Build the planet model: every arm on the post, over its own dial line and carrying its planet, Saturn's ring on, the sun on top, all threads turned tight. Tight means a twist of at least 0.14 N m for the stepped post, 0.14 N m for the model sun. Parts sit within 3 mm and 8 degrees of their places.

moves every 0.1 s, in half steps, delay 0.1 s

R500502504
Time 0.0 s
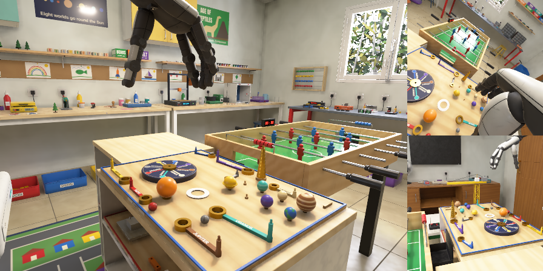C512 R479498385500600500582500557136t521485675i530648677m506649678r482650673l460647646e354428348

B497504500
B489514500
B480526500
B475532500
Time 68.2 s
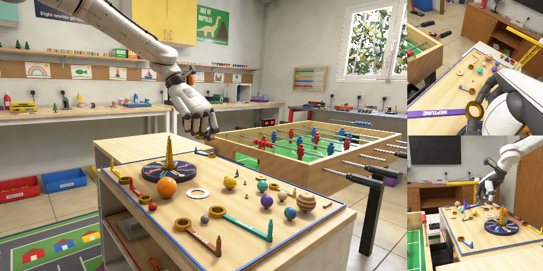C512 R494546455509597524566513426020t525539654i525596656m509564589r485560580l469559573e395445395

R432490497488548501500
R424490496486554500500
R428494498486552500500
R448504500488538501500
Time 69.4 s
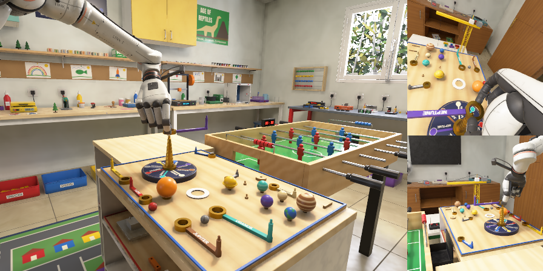C512 R471544452520598502514499401020t525539654i525596656m509564589r485560580l469559573e391450406

R500568504
R500574502
R500568502
R500556502
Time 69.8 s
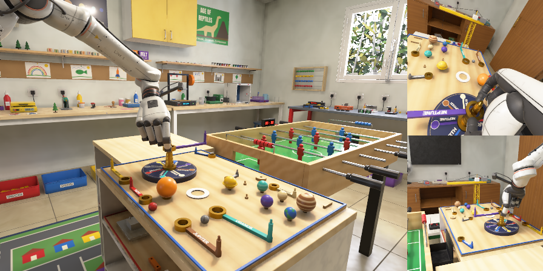C512 R471559452521598501515498401020t525539654i525596656m509564589r485560580l469559573e393455409

R502540502
R500530502
R500526504
R500522504
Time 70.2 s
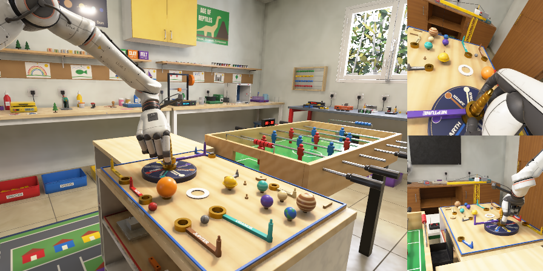C512 R470568452521598502515498401020t525539654i525596656m509564589r485560580l469559573e395458411

R500520502
R500512502
hold
hold
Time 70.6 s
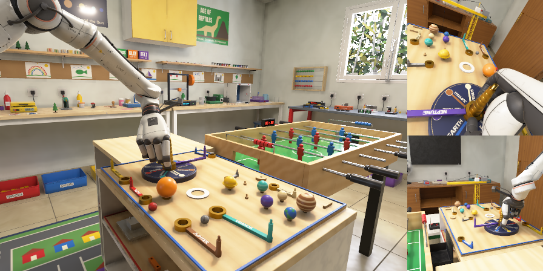C512 R470571452521598502515499401020t525539654i525596656m509564589r485560580l469559573e396459412

R502506502t500510497i501489496
Rt499500500i500499500
Rt500499500i500501500
Rt500499500i500502500
Rt500498500i500502500
Rt500498500i500503500
Rt500497500i500503500
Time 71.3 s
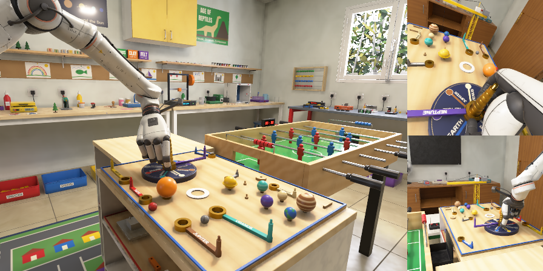C512 R470572452521598502515499401024t525536654i524598656m509564589r485560580l469559573e396459412

Ri500502500
Rt499498500m500498507r500500504l501497504
Ri499500500m500497510r500498505l501496505
R500494504m500498511r501500507l500498507
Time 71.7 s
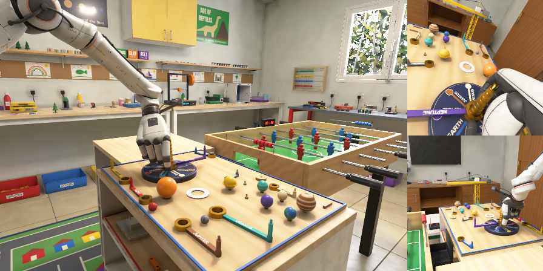C512 R470572452521598502515499401027t524533654i524601656m509562593r486560582l469557575e396459412

R500480504m500500509r501499506
R502454504r500500505l501500503
R502428502m500501503l501500502
R506410501500498500500r499500503l501500502
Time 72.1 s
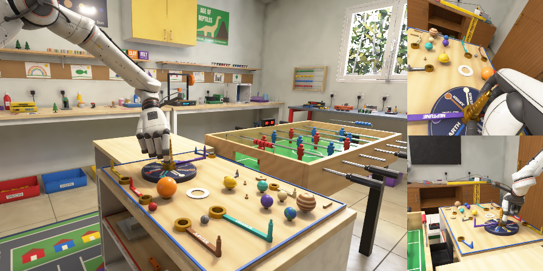C512 R470564452521598502515499401027t524533654i523601656m509562604r486558590l469556581e395457411

R515402496502494500500m500500501l500500503
R538422484508484501500r500499502
R570460467514468500500r500499502l501500502
R596494454520456500500l501500501
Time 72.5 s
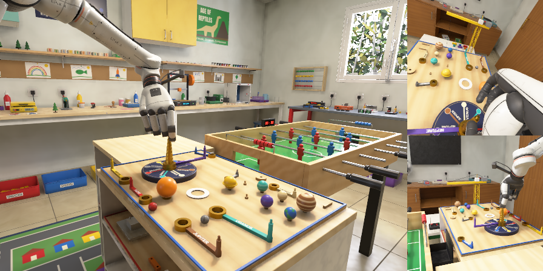C512 R476546449520598509525503403027t524533654i523601656m509562605r486558592l469556584e391448403

R602516451522452502500
R606528449524450505500
R608534448523448507500
R603532445519450506500
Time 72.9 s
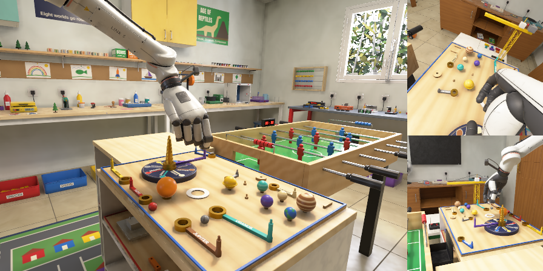C512 R495549441511596527553517417027t524533654i523601656m509562605r486557593l470556585e394442389

R587530445516454504500
R567530441510456499500
R549530435507458495500
R528528431503460488500
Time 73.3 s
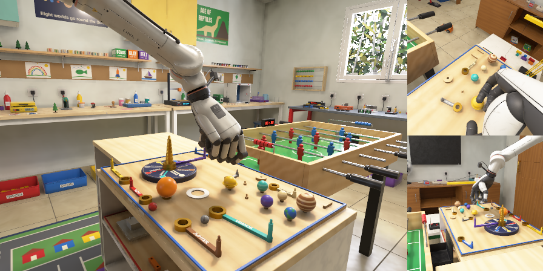C512 R513556427492592539580529448027t524533654i523601656m509562605r486557593l470556585e404444380

R506528426502460484500
R492526429500464482500
R489522436500470484500
R492520449499476488500
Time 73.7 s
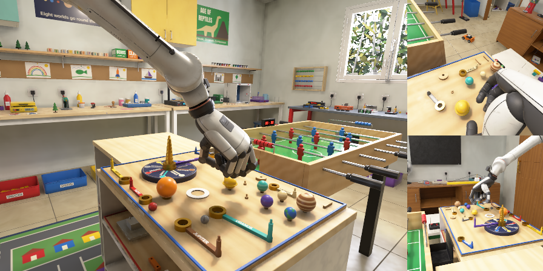C512 R514561411490592537594520474027t524533654i523601656m509562605r486557593l470556585e404442371

R494516459501482490500
R494516465501484492500
R495514469501484492500
R497512473501486494500
